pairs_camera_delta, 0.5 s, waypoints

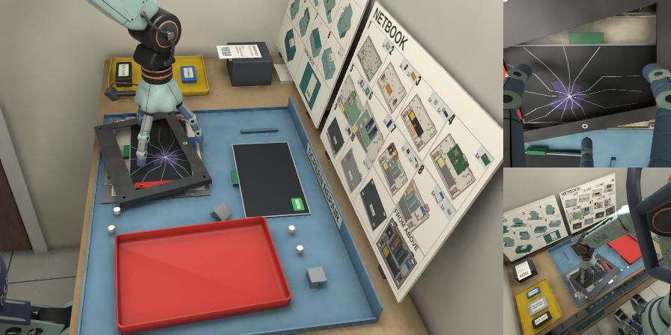R -194 -62 1018, -7 77 64, 34 -58 74, 142, tips 0 -82 147, 71 41 146, -71 40 147. Base. Camera 662, 6 -77 -64

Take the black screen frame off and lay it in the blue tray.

position x=+1 y=-11 z=-10 thumb thumb_x=+0 thumb_y=+0 thumb_z=+0 index index_x=+0 index_y=+0 index_z=+1 middle middle_x=+0 middle_y=+0 middle_z=+0 | base forward=+0 left=+0 turn_left=+0.0
